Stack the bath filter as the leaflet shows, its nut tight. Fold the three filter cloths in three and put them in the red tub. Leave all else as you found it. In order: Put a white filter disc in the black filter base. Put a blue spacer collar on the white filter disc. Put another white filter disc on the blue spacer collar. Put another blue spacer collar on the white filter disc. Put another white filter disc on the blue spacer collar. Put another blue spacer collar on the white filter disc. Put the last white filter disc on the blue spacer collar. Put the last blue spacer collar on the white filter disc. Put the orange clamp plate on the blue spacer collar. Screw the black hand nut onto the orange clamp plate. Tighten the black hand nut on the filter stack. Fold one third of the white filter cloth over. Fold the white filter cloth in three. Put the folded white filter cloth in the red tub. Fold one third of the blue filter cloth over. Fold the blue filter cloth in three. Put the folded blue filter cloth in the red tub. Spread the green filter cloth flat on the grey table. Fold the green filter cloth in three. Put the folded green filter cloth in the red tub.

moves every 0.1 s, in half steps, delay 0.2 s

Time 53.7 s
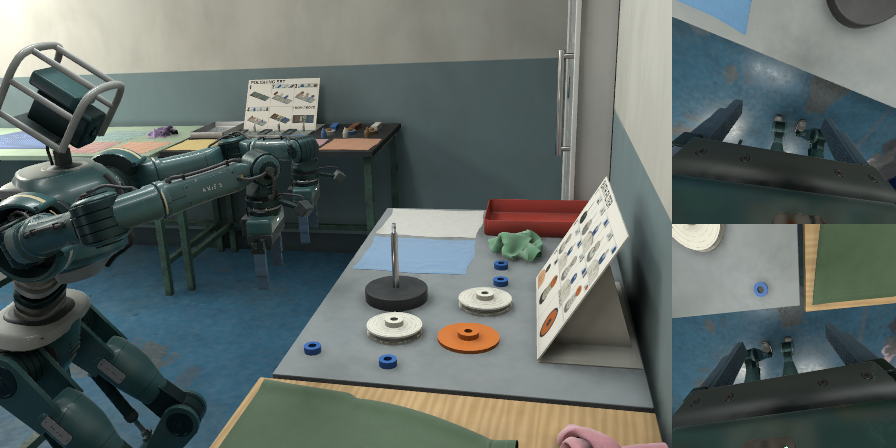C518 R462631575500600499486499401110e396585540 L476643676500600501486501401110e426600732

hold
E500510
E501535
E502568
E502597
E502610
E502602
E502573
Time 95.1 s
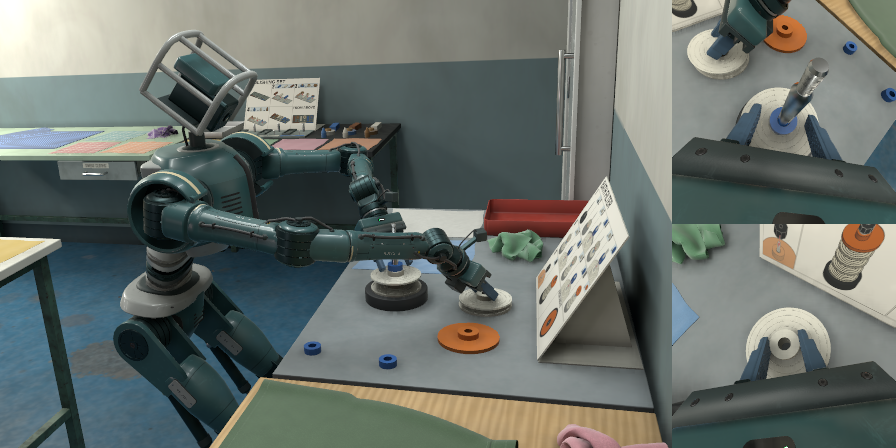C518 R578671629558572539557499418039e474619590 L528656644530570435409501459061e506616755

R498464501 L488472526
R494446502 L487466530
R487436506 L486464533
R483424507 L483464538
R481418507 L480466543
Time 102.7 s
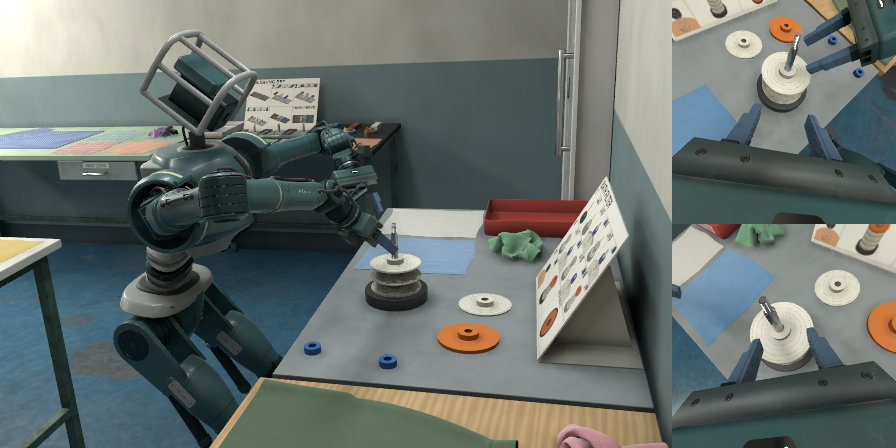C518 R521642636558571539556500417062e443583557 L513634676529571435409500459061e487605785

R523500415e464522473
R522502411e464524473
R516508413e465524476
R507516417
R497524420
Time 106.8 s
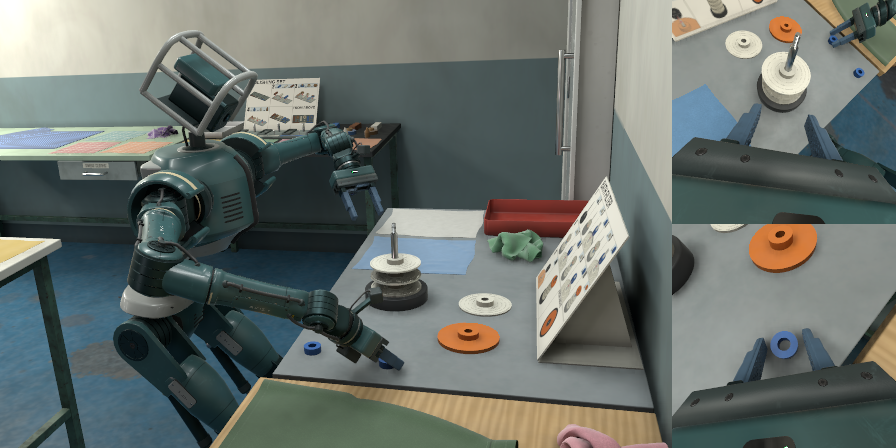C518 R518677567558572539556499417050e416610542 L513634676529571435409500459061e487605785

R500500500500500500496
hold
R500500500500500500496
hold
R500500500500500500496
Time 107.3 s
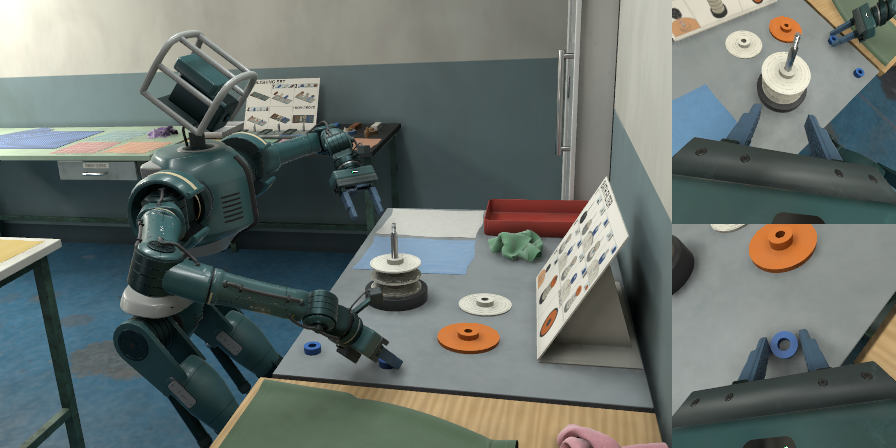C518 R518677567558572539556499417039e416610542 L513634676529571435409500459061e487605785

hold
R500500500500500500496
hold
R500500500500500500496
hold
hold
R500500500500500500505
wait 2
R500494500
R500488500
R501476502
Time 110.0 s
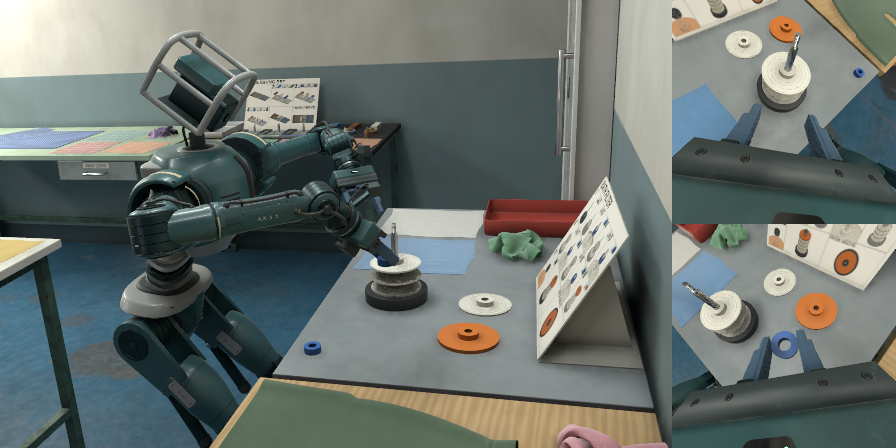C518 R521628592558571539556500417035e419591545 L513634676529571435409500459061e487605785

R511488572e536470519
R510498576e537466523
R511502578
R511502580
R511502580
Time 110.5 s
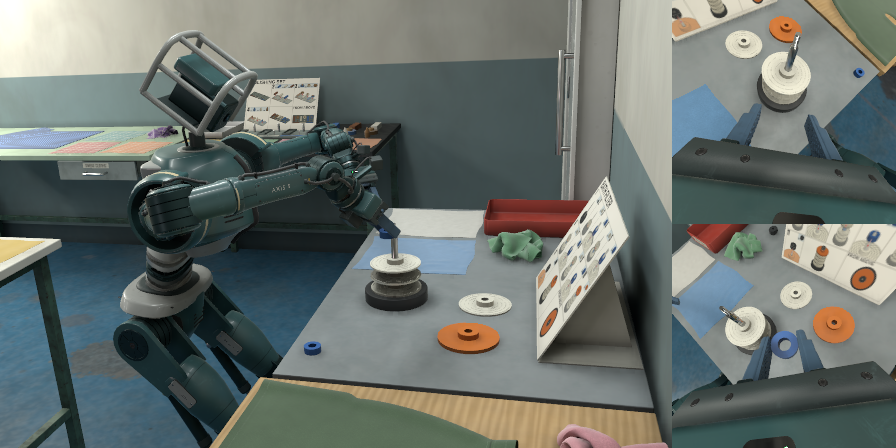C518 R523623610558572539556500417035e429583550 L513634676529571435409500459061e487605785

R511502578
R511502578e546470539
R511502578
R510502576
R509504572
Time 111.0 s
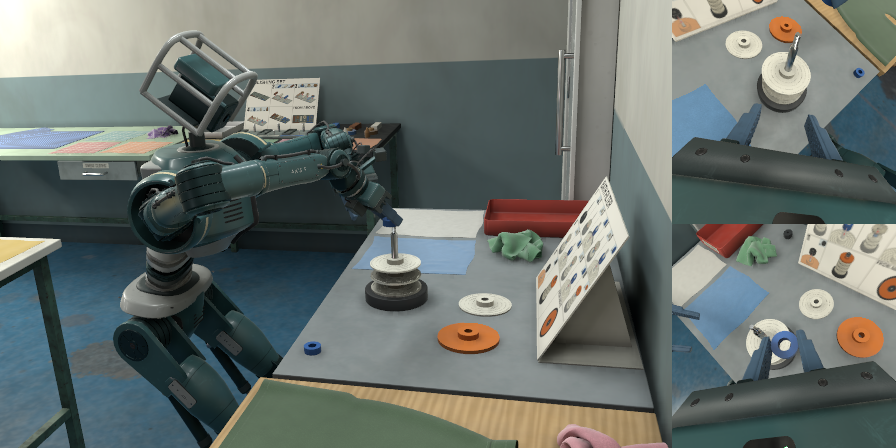C518 R526623631558571539556500417035e441576559 L513634676529571435409500459061e487605785

R507506556
R505508540
R503508520
R502508508
Re499494502
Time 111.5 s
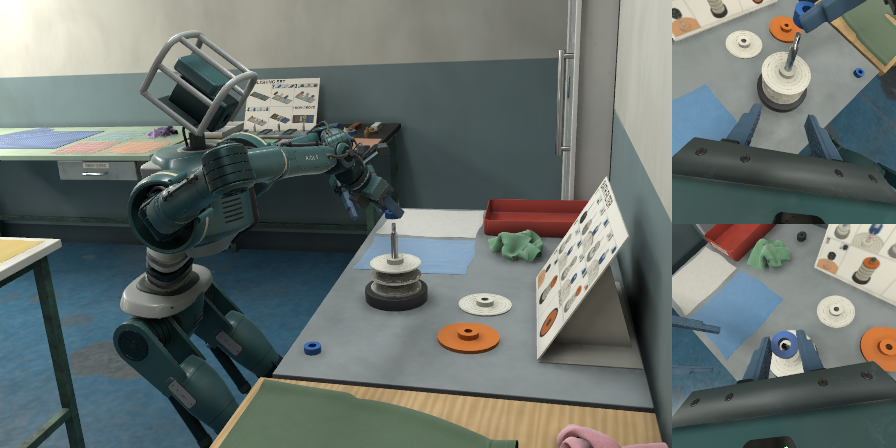C518 R528625646558571539557499418035e449573567 L513634676529571435409500459061e487605785

hold
hold
R499500498500502500500
hold
hold
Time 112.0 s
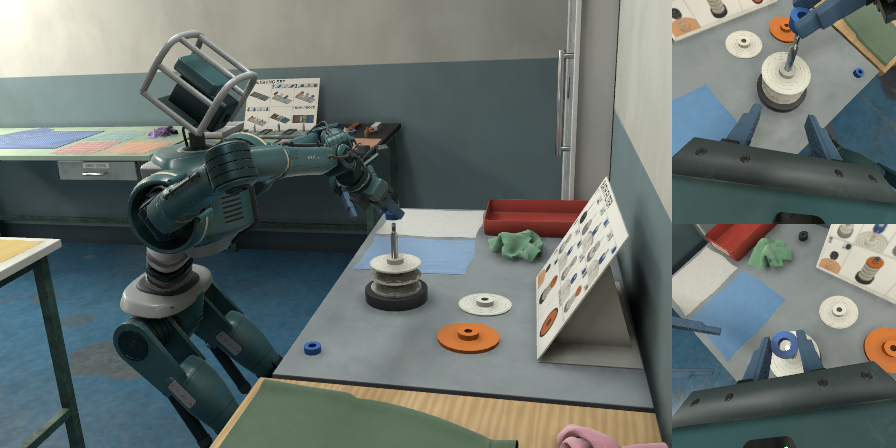C518 R529626646558571539556500417035e449572568 L513634676529571435409500459061e487605785

R500502500
R500504500
R500510500
R500514500500498500500
R500518500
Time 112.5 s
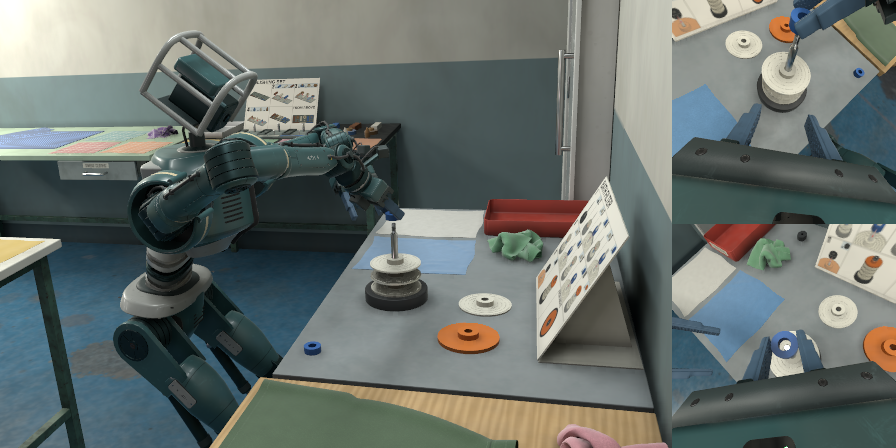C518 R528626646558571539556500417035e449573568 L513634676529571435409500459061e487605785

R500520500
R500522500
R500524500
R500522500
R500520500
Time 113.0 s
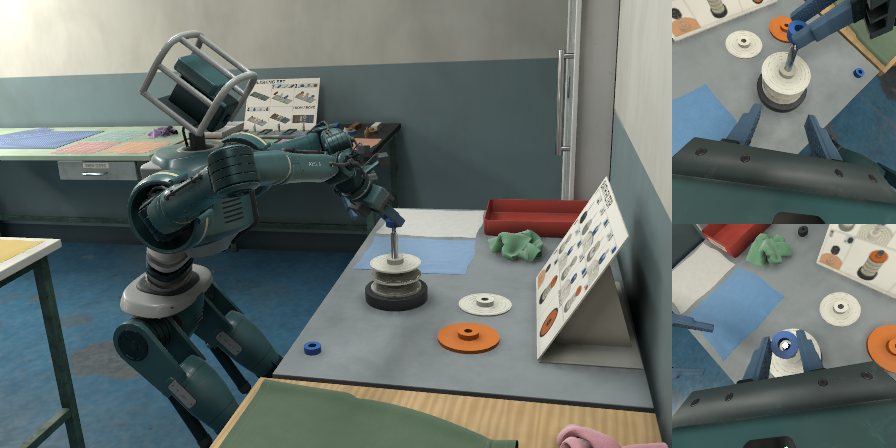C518 R528631646558571539557499418035e451575567 L513634676529571435409500459061e487605785

R500518500
R500518500
R500522500
R500526500
R499534498e509510502
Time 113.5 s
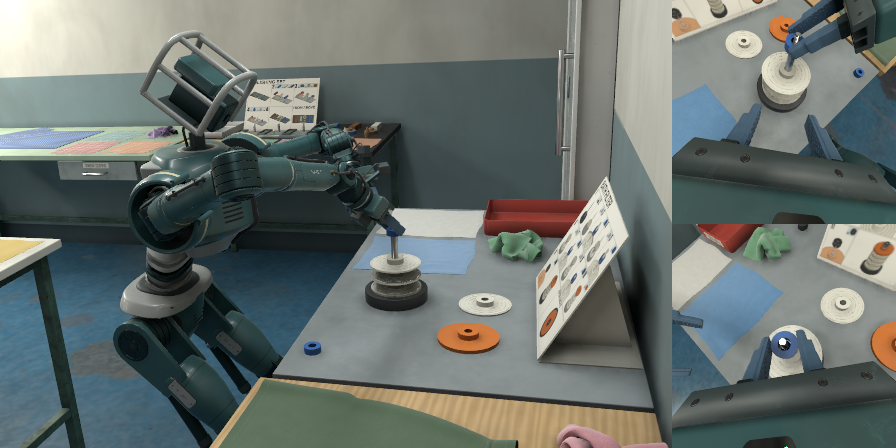C518 R528637646558571539557500418035e452577567 L513634676529571435409500459061e487605785

R499538498e509512502
R500538500e510516499
R500536500e510520499
R500528500e508516500
R500520500e503512497
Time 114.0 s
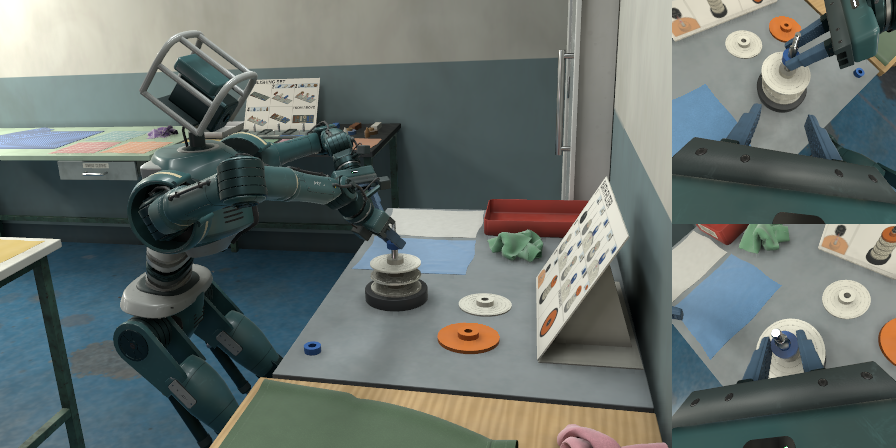C518 R528646646558571540557500418035e454581567 L513633676529571435409500459061e487605785

R500512500e504508501
R500508500e502504499
Re499500498
hold
hold
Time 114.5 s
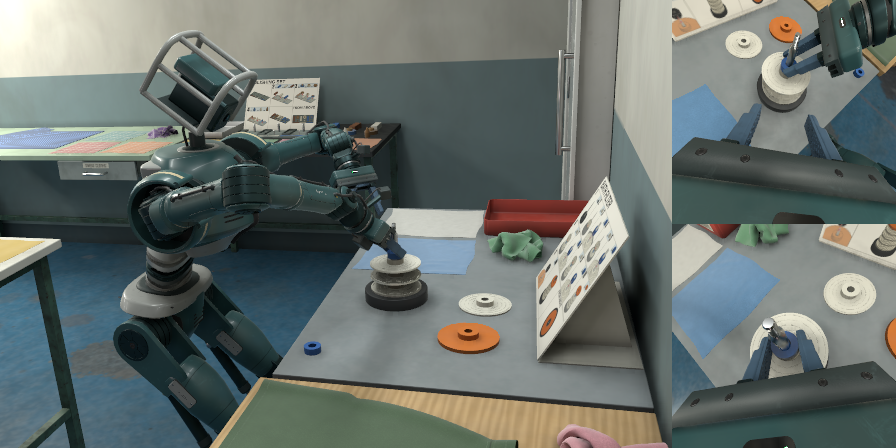C518 R528650646558571540557500418035e455583567 L513633676529571435409500459061e487605785

R500500500499500498531
hold
hold
hold
hold
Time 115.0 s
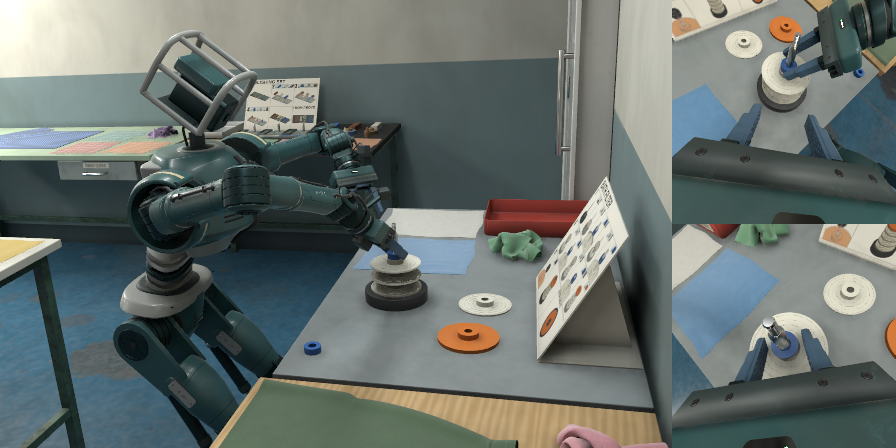C518 R528650646558571539557499418057e455583567 L513634676529571435409500459061e487605785

hold
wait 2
R497494497
R492488494
R484480488
R477474485
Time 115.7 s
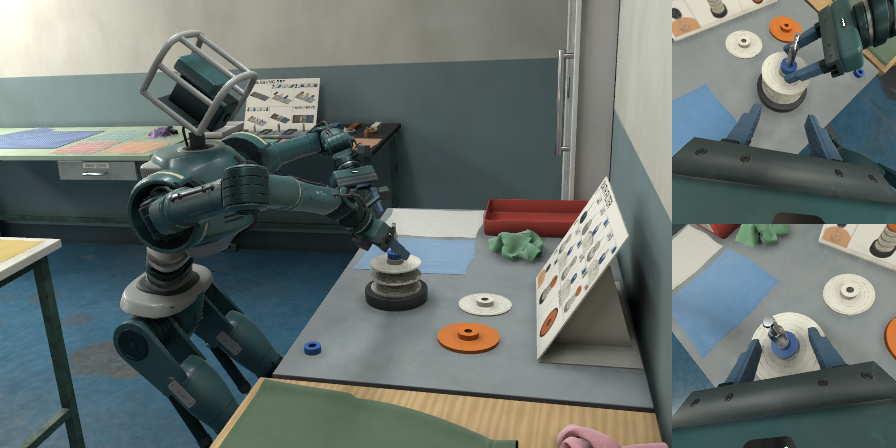C518 R527649645558571540557499418066e454582567 L513634676529571435409500459061e487605785

R474468480
R473468478
R486470471
R500478463e469488484
R521488447e475496484
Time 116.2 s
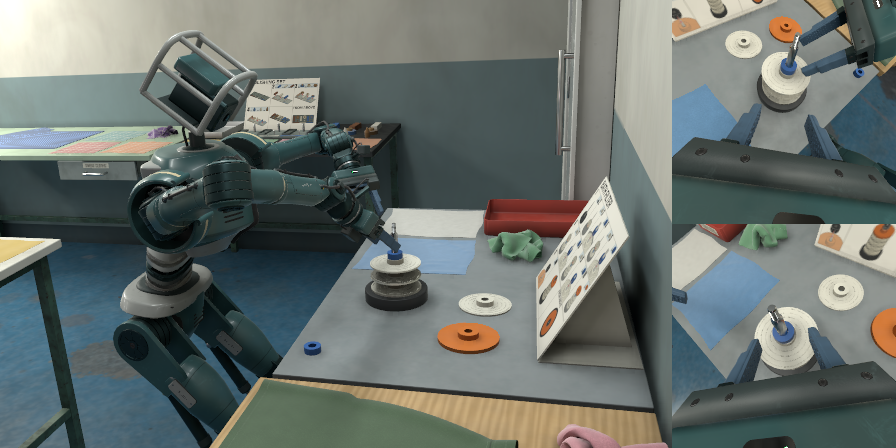C518 R522642641558571540557499418066e448579562 L513634676529571435409500459061e487605785

R539492436
R549498429501500502500
R553500428
R552500426
R552500426
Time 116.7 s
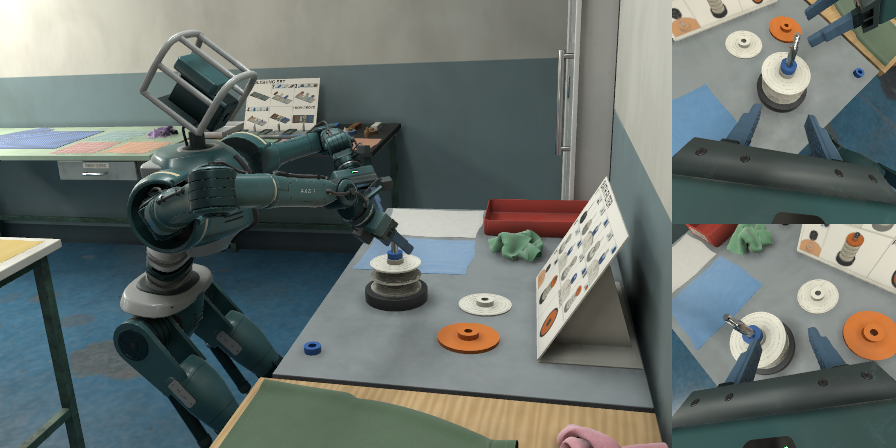C518 R531639624558571540557500418066e442582557 L513634676529571435409500459061e487605785

R554504438
R556510454
R559522480e539522521
R562534506e550520532
R564542528e561526542 L500500500
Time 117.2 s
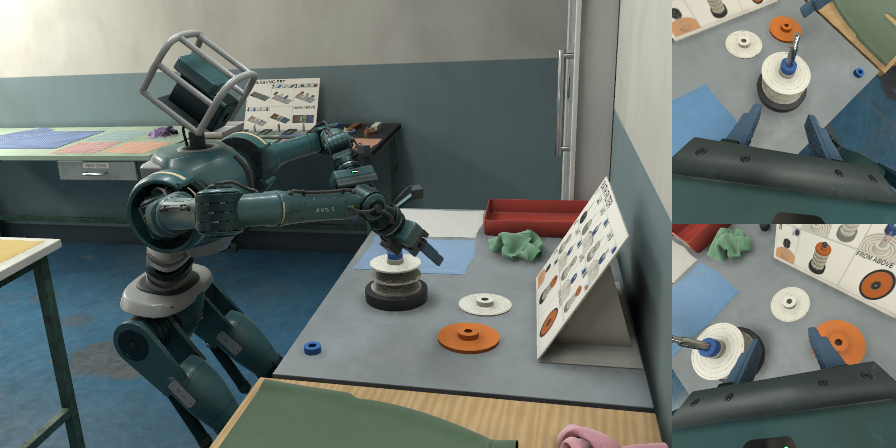C518 R544640610558571539557500418066e444590555 L513634676529571435409500459061e487605785

R564546539e562530547
R565550542e563528556
R563550543
R561550544
R558546540
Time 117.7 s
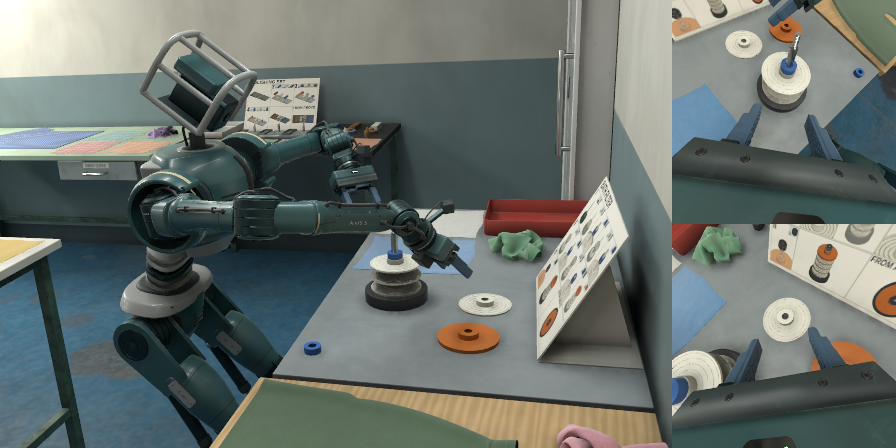C518 R561652618558571539557499418066e459597566 L513634676529571436409500459061e487605785

R551542536502502499500
R543538530
R535532524
R527528517
R520520511
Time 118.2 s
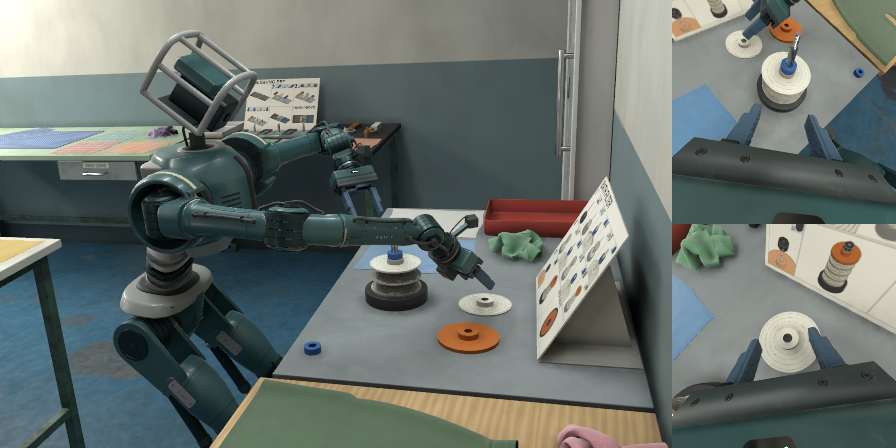C518 R574663627558571539556500417066e471608582 L513634676529571436409500459061e487605785

R512512507
R505506505
hold
hold
hold
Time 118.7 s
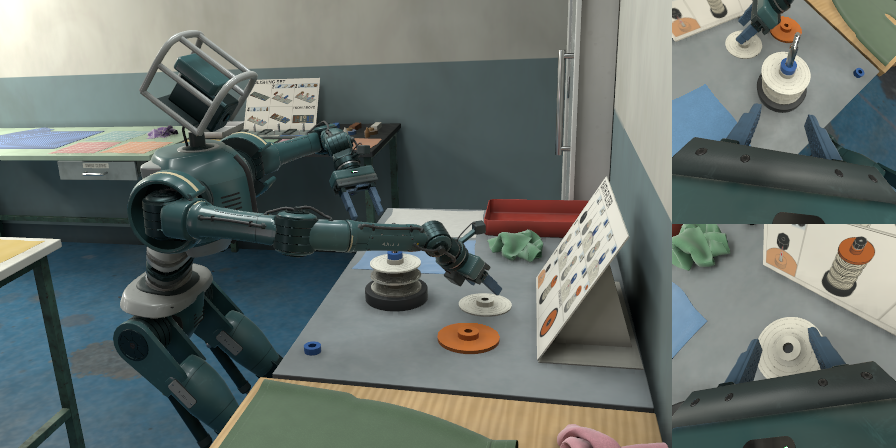C518 R578667629559571539556499417066e474613589 L513634676529571435409500459061e487605785

R500502500
R502508499
R502518499
R500524500
R499526498499500502500
R501524498
R502520499
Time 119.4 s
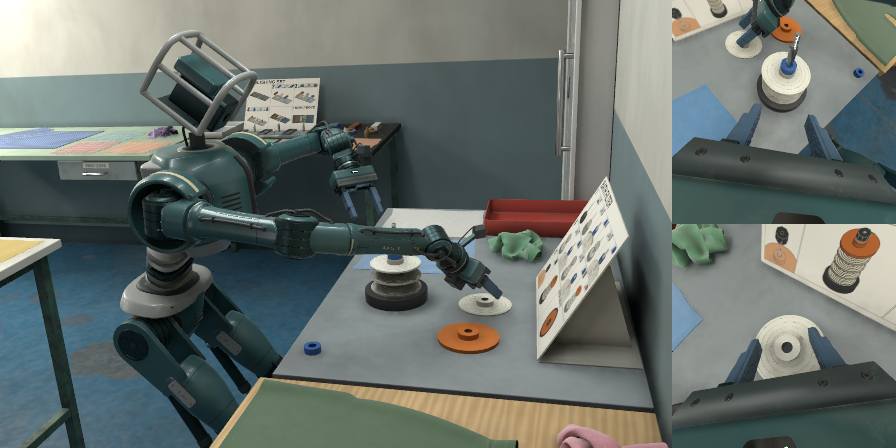C518 R578670629559571539556499417066e474615590 L513634676529571435409500459061e487605785

R500516500
R500510500
hold
R500504500
R500502500500500500496
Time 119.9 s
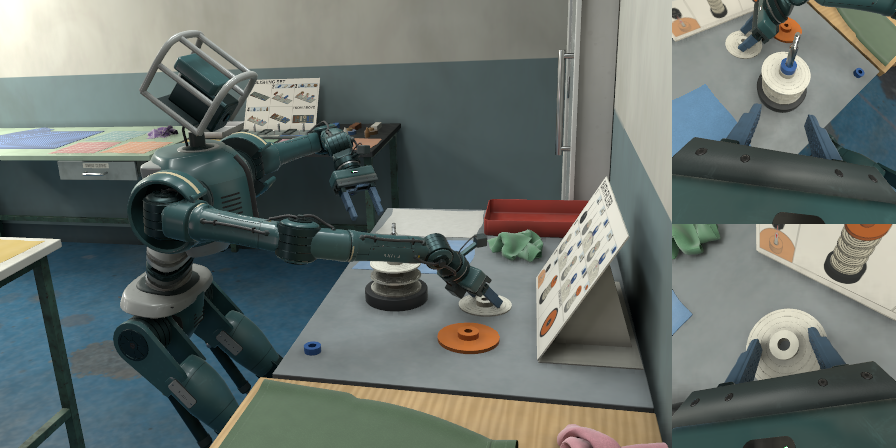C518 R578675629558572539556499417066e475618592 L513634676529571435409500459061e487605785

hold
R500500500500500500496
R500500500500500500496
R500500500500500500496
R500500500500500500496
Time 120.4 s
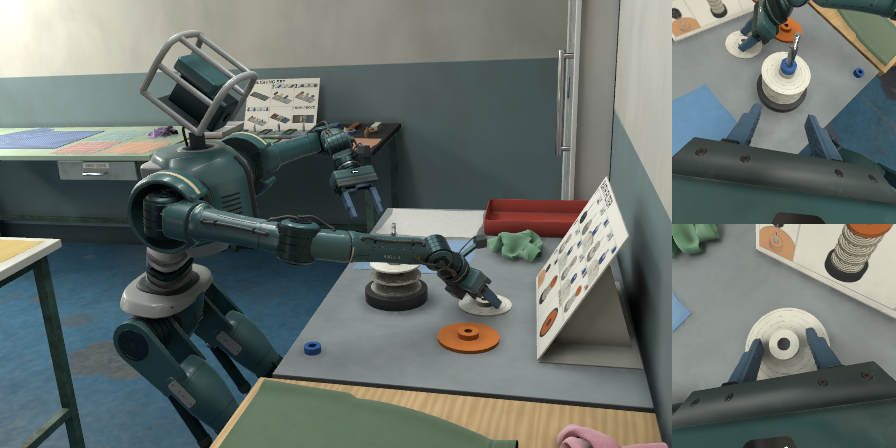C518 R578675629558572539556499417060e475618592 L513634676529571435409500459061e487605785

R500500500500500500496
R500500500500500500496
R500500500500500500496
R500500500500500500496
R500500500500500500496
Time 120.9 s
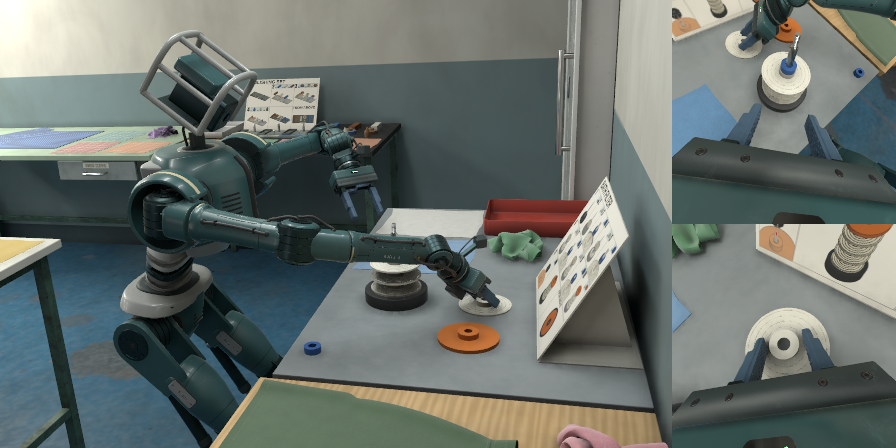C518 R578675629558572539556499417048e475618592 L513634676529571435409500459061e487605785

R500500500500500500496
R500500500500500500496
R500500500500500500496
R500500500500500500496
hold
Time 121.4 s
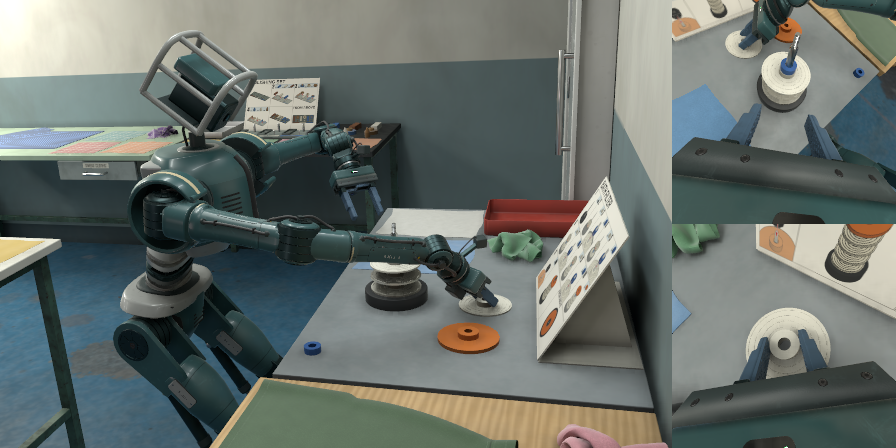C518 R578675629558572539556499417039e475618592 L513634676529571435409500459061e487605785

R500500500500500500496
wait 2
R500494500
R500486500
R500472500
R498460501e497466488
R494442502
R490430503
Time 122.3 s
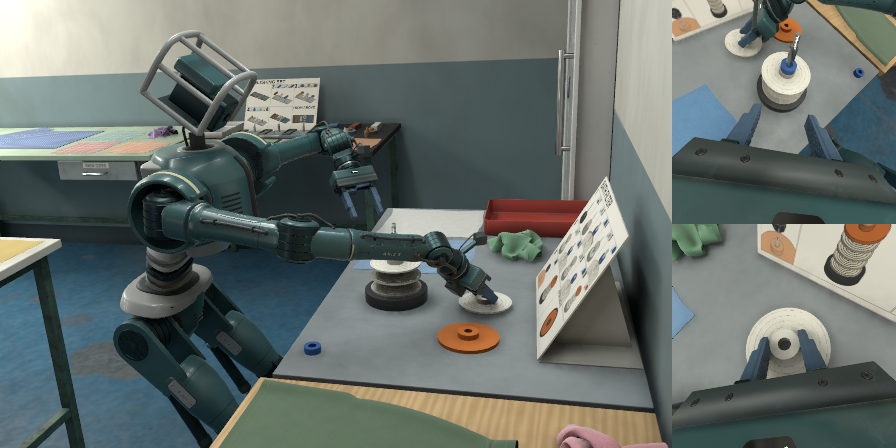C518 R578671629558572539556499417039e475615590 L513634676529571435409500459061e487605785

R489418505
R485410506
R485408506e485442481
R485408506e486444487
R485408506502500499500e487444491
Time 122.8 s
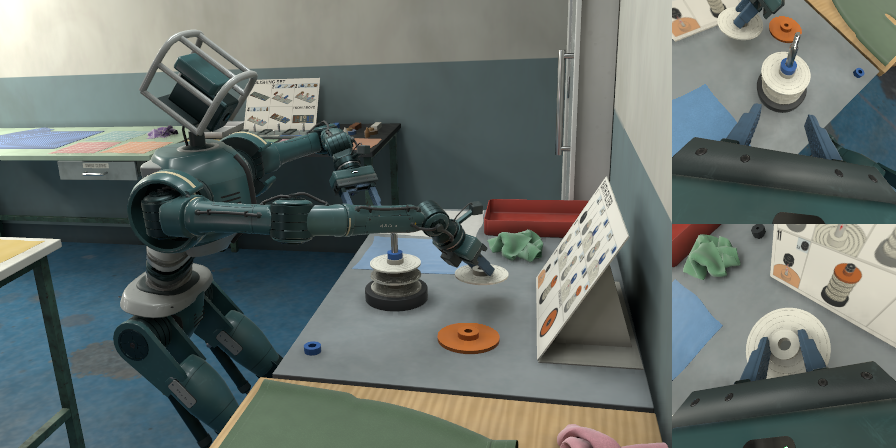C518 R575651630558572538556499417039e472601585 L513634676529571435409500459061e487605785

R484410509
R479414508
R475422509
R462442512
R449466518e468456473
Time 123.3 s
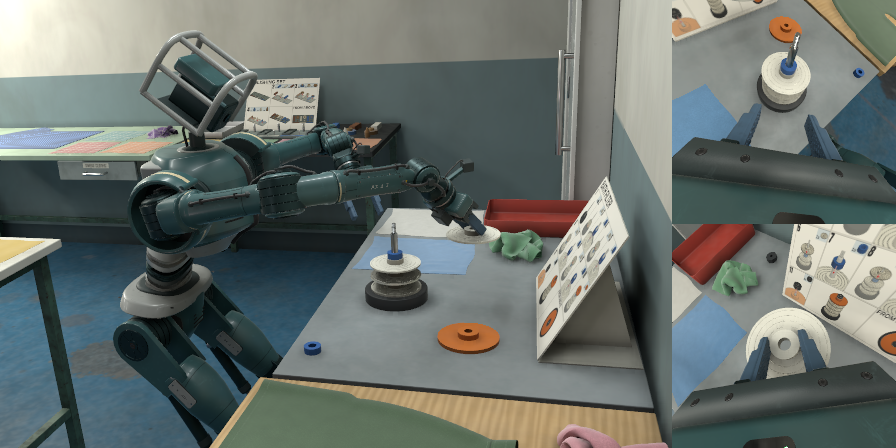C518 R572630632558571539556500417039e469590583 L513634676529571435409500459061e487605785

R435484522
R426494524
R422502527500498500500
R422504527e461460477
R424502527498500501500e460458484
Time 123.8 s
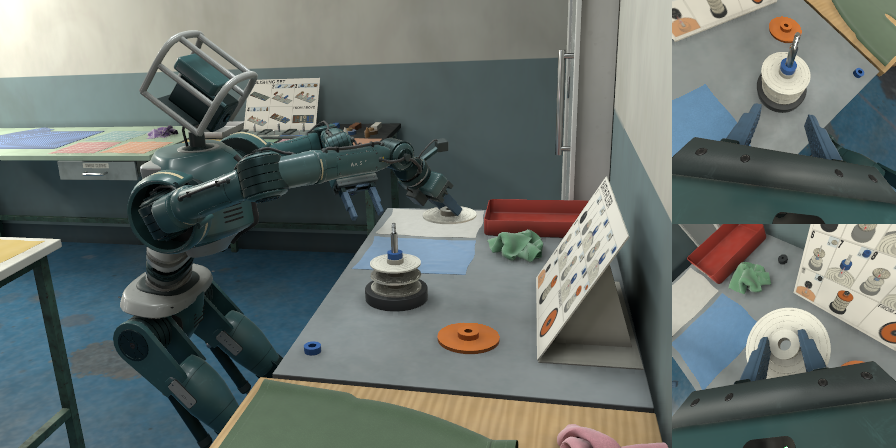C518 R555622637558571539556500417039e459578574 L513634676529571435409500459061e487605785

R424500525e461460488
R426504524500500500500e464466489
R430504523e467468492
R445508519
R460510513
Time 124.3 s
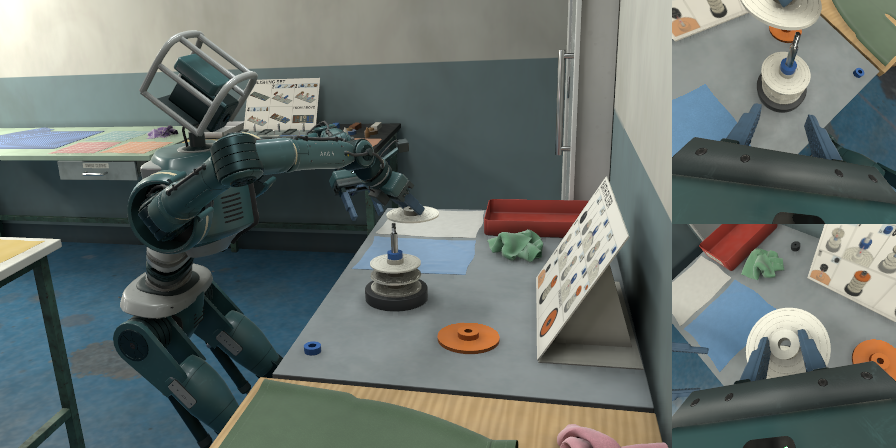C518 R538623643559571539556499417039e451569572 L513634676529571435409500459061e487605785

R479510508
R492506502
R500504500
hold
hold
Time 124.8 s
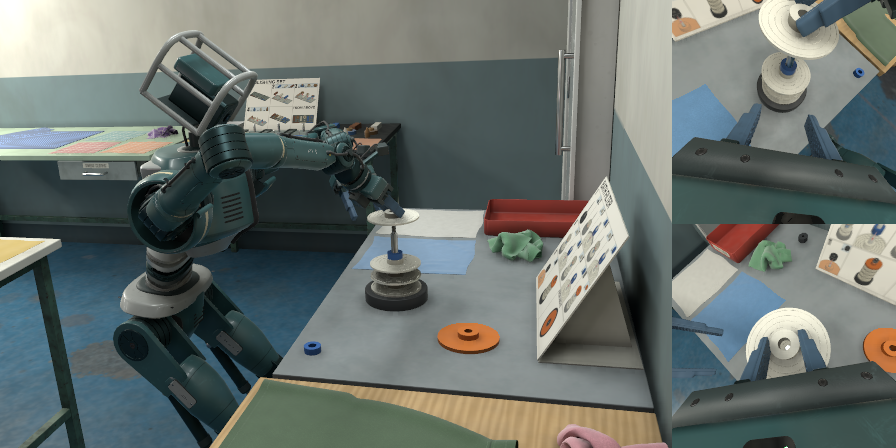C518 R528625646558571539556500417039e447566571 L513634676529571435409500459061e487605785

hold
R500502500
R500504500
R499508498
R499514498
R499518498
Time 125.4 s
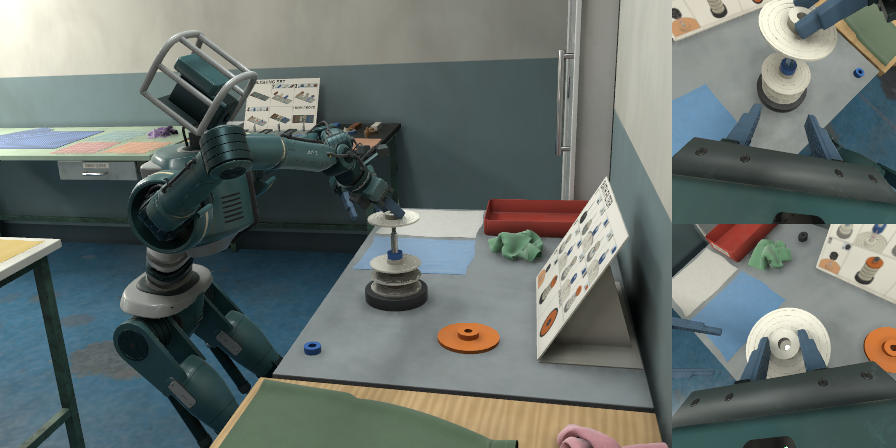C518 R528625646558571539556500417039e447566571 L513634676529571435409500459061e487605785

R500522500
R500522500
R500524500498500501500
R500522500
R500520500e503498505
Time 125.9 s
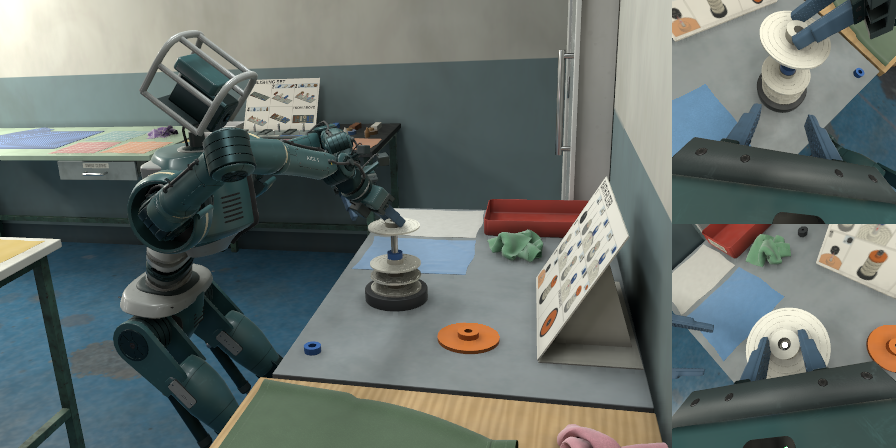C518 R528631646558571539556500417039e449568571 L513634676529571435409500459061e487605785

R500518500
R499518498
R500524500
R500528500
R500532500
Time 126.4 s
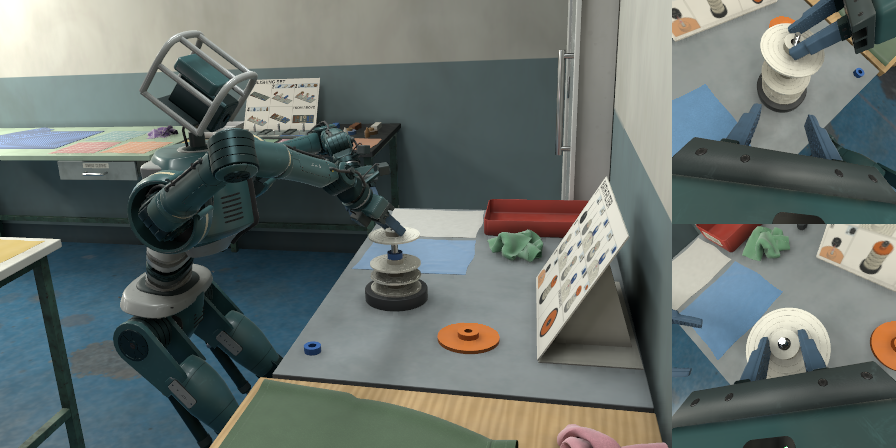C518 R528637646558572539556499417039e451569572 L513634676529571435409500459061e487605785

R499532498
R500528500
R500520500
R500512500499500498500
R500508500
